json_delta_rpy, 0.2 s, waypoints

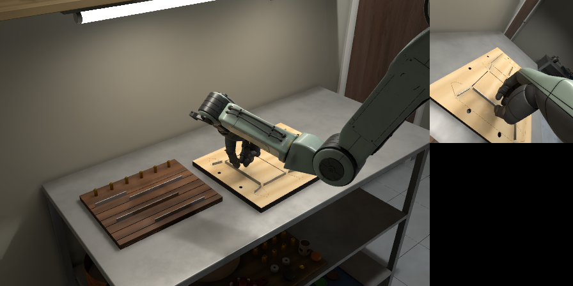R 593 65 68, 0 0 -100, 16 -99 0, 9, tips 20 43 147, 30 74 149, 8 70 149, -13 48 77. Camera -299 771 798, 71 -49 -50, -57 -82 -1

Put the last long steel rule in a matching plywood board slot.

{"arm": {"position": {"x": -4.5, "y": 25.1, "z": 7.9}, "rotation": {"roll": 0.0, "pitch": 0.0, "yaw": 8.5}, "grip": 0.12, "thumb": {"thumb_x": 0.0, "thumb_y": -1.0, "thumb_z": 0.0}, "index": {"index_x": 0.0, "index_y": 1.0, "index_z": 0.0}, "middle": {"middle_x": 0.0, "middle_y": 1.0, "middle_z": 0.0}, "ring": {"ring_x": 0.0, "ring_y": 0.0, "ring_z": 2.0}}}
